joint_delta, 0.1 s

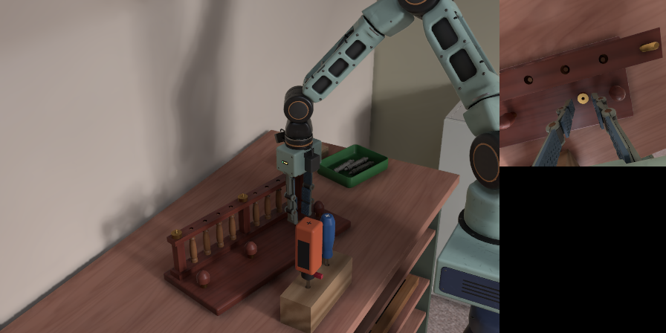R joints 38 45 39 109 -42 42 41, 493 -59 66, 0 0 -100, -24 -97 0, 37. Torso joints 430. Base. Camera -139 1143 938, 47 -74 -48, -85 -52 -4

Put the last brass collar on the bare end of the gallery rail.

R490513485500488484508500 B500500500
